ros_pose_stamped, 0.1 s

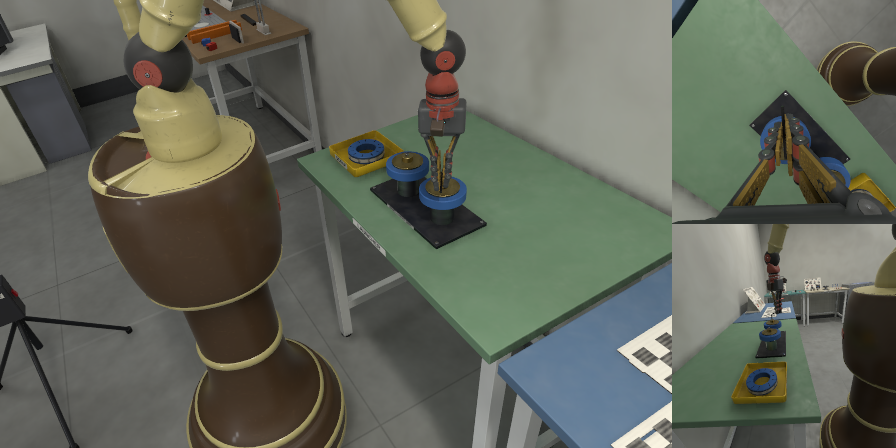R 563 -155 163, 0 -1 -100, -91 43 -1, 3. Base. Camera 220 -1014 782, 9 78 -62, 97 -20 -11
pose: {position: {x: 0.5628, y: -0.1551, z: 0.1632}, orientation: {x: 0.536, y: -0.844, z: 0.007, w: 0.002}}
gripper: {position: 0.0035}
base: {forward: 0.0000, left: 0.0000, turn_left: 0.000}

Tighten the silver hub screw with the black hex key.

pose: {position: {x: 0.5490, y: -0.1456, z: 0.1625}, orientation: {x: 0.405, y: -0.914, z: 0.000, w: 0.002}}
gripper: {position: 0.0000}
